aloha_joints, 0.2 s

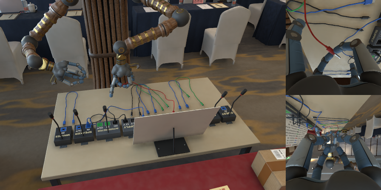R joints 88 50 -95 111 107 -76 -116, 532 -207 224, 0 88 -48, -71 34 62, 38, tips 0 -29 179, 29 0 179, 0 29 179, -29 0 179. L joints 31 84 -111 112 76 -73 -51, 563 46 136, 0 0 -100, 72 70 0, 8, tips 0 14 161, 116 0 177, 0 -14 161, -116 0 177. Torso joints 384. Base. Camera 1773 -47 965, -79 15 -60, 19 98 0
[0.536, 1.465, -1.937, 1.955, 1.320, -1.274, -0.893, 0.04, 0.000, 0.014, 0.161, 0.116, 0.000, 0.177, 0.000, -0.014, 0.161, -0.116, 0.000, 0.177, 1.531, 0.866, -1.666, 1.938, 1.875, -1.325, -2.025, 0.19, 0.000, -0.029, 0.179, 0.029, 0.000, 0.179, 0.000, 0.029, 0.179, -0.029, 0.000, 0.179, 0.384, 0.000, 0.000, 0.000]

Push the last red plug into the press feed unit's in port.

[0.550, 1.453, -1.922, 1.969, 1.313, -1.297, -0.746, 0.00, 0.000, -0.001, 0.149, 0.116, 0.000, 0.177, 0.000, 0.009, 0.141, -0.116, 0.000, 0.177, 1.531, 0.865, -1.666, 1.938, 1.875, -1.325, -2.024, 0.19, 0.000, -0.029, 0.179, 0.029, 0.000, 0.179, 0.000, 0.029, 0.179, -0.029, 0.000, 0.179, 0.384, 0.000, 0.000, 0.000]
